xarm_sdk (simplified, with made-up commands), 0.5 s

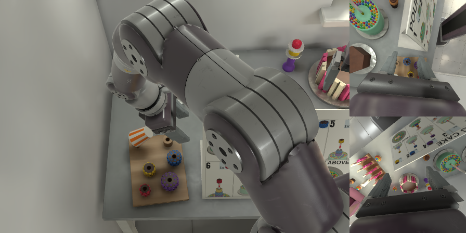R 340 -86 307, 0 0 -100, 55 83 0, 94. L 415 259 183, -11 -43 -89, -97 26 -1, 54. Base. Camera -1 359 1004, 47 -10 -87, -26 -97 -3
right.set_servo_cartesian([340.2, -85.8, 306.5, -179.8, -0.2, 146.6])
right.set_gripper_position(850)
left.set_servo_cartesian([415.4, 259.2, 183.2, -179.5, -26.5, -105.0])
left.set_gripper_position(489)
base.move(0.0, 0.0, 0.0)

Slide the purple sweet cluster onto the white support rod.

right.set_servo_cartesian([340.0, -85.5, 306.7, -179.8, -0.1, 146.6])
left.set_servo_cartesian([375.7, 306.2, 124.6, -179.5, -30.3, -69.5])
base.move(0.0, -0.2, 0.0)
